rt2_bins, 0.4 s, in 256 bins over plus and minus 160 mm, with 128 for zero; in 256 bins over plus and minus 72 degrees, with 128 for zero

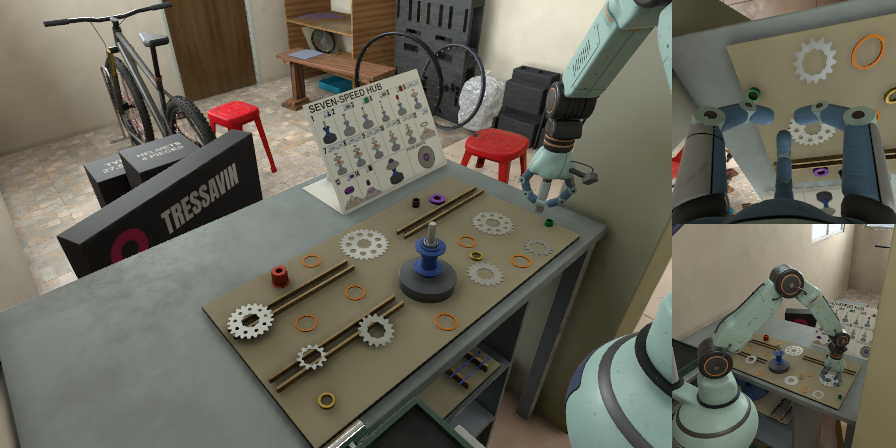R 381 -328 903, 0 2 -100, 63 78 1, 25, tips 0 -21 133, 18 10 132, -17 10 132. Base. Camera -4 570 1490, 65 -50 -58, -63 -77 -4

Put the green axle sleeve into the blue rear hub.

0 123 94 99 128 128 140 211 128 128 128 128 128 128 128 128 128 128 128 128
